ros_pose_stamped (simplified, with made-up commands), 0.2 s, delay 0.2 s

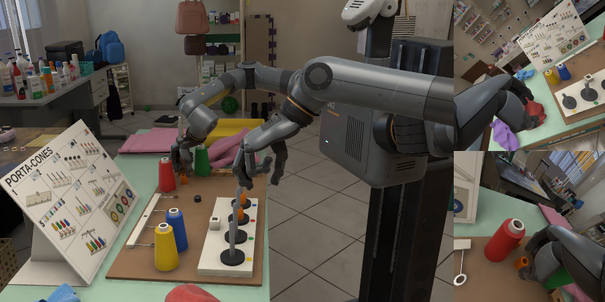R 502 -344 59, 1 -2 -100, 37 -93 2, 38, tips 17 19 124, 26 74 125, 6 74 124, -13 40 67. L 461 218 271, 0 1 -100, -97 25 0, 34, tips 17 -21 124, 26 -72 124, 6 -73 125, -13 -40 66. Camera 749 888 623, -29 -88 -37, -95 32 -3
right_pose: {position: {x: 0.5016, y: -0.3438, z: 0.0590}, orientation: {x: 0.982, y: 0.188, z: 0.002, w: 0.008}}
right_gripper: {position: 0.0382}
right_thumb: {thumb_x: 0.0171, thumb_y: 0.0192, thumb_z: 0.1240}
right_index: {index_x: 0.0260, index_y: 0.0739, index_z: 0.1249}
right_middle: {middle_x: 0.0056, middle_y: 0.0738, middle_z: 0.1245}
right_ring: {ring_x: -0.0131, ring_y: 0.0402, ring_z: 0.0671}
left_pose: {position: {x: 0.4610, y: 0.2183, z: 0.2707}, orientation: {x: -0.612, y: 0.791, z: 0.003, w: 0.001}}
left_gripper: {position: 0.0343}
left_thumb: {thumb_x: 0.0166, thumb_y: -0.0214, thumb_z: 0.1235}
left_index: {index_x: 0.0258, index_y: -0.0718, index_z: 0.1244}
left_middle: {middle_x: 0.0056, middle_y: -0.0726, middle_z: 0.1251}
left_ring: {ring_x: -0.0131, ring_y: -0.0401, ring_z: 0.0663}

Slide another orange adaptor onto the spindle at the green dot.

right_pose: {position: {x: 0.5024, y: -0.3449, z: 0.0508}, orientation: {x: 0.982, y: 0.188, z: 0.002, w: 0.008}}
right_gripper: {position: 0.0269}
right_thumb: {thumb_x: 0.0171, thumb_y: 0.0252, thumb_z: 0.1240}
right_index: {index_x: 0.0250, index_y: 0.0679, index_z: 0.1249}
right_middle: {middle_x: 0.0056, middle_y: 0.0688, middle_z: 0.1245}
right_ring: {ring_x: -0.0131, ring_y: 0.0402, ring_z: 0.0677}
left_pose: {position: {x: 0.4609, y: 0.2184, z: 0.2708}, orientation: {x: -0.612, y: 0.791, z: 0.003, w: 0.001}}
left_thumb: {thumb_x: 0.0167, thumb_y: -0.0213, thumb_z: 0.1235}
left_index: {index_x: 0.0262, index_y: -0.0718, index_z: 0.1244}
left_middle: {middle_x: 0.0056, middle_y: -0.0727, middle_z: 0.1251}
left_ring: {ring_x: -0.0133, ring_y: -0.0405, ring_z: 0.0660}
